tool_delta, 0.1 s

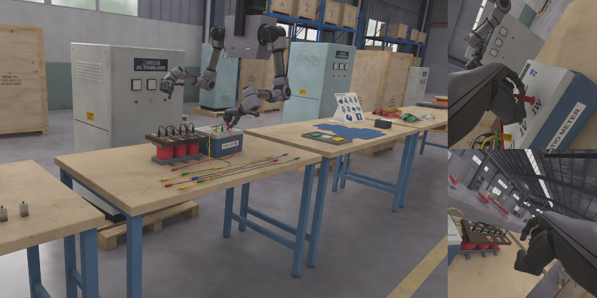R -311 268 2132, 4 80 -60, -3 -60 -80, 10, tips 16 29 109, 22 64 109, 5 44 74, -11 40 66, -27 37 59. L 47 402 2004, -43 90 0, 50 24 -83, 0, tips 11 -35 109, 22 -55 110, 5 -46 63, -12 -43 55, -28 -40 50. Base. Camera 552, 2 26 97, 100 -7 0

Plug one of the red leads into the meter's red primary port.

R501500500500500500499t500501500m500500500r500500500l500500501 L507502504499506498500t507481489i499518487m500500500r500500500l500500500 B500500500
